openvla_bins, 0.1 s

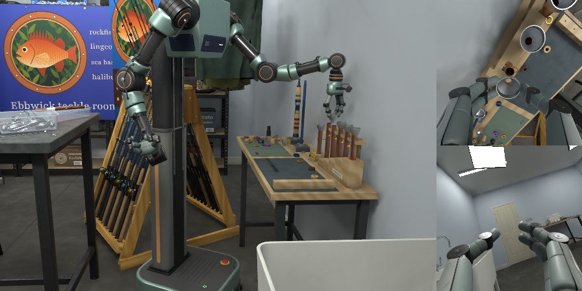R -265 -18 1274, -8 -25 -97, -96 26 1, 31, tips 0 -25 145, 12 23 147, -12 23 147. L 524 -145 1718, -2 97 22, -83 11 -55, 32, tips 0 25 145, 12 -24 147, -12 -25 147. Base. Camera 496, 1 -97 -22

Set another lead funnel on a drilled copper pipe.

128 128 128 128 128 128 63 128 128 128 128 128 128 128 128 128 129 129 127 128 128 128 36 128 128 128 128 128 128 128 128 128 128 128 128
